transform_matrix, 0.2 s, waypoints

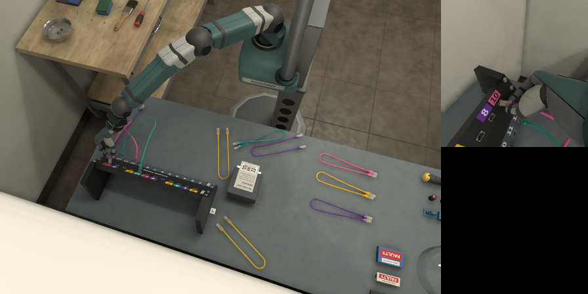R 529 673 979, -24 57 -78, 97 9 -24, 1, tips 14 35 125, 17 57 126, 6 45 62. Base. Camera -75 930 2090, 16 -35 -93, -95 -30 -5
matrix: 0.067 0.968 -0.241 0.529 0.816 0.086 0.571 0.673 0.574 -0.235 -0.784 0.979; gripper: 0.001; thumb: 0.014 0.035 0.125; index: 0.017 0.057 0.126; middle: 0.006 0.045 0.062
base: 0.000 0.000 0.000

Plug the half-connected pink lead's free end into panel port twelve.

matrix: 0.042 0.963 -0.266 0.530 0.847 0.107 0.521 0.674 0.530 -0.247 -0.811 0.980; gripper: 0.000; thumb: 0.016 0.047 0.121; index: 0.018 0.045 0.121; middle: 0.006 0.045 0.063
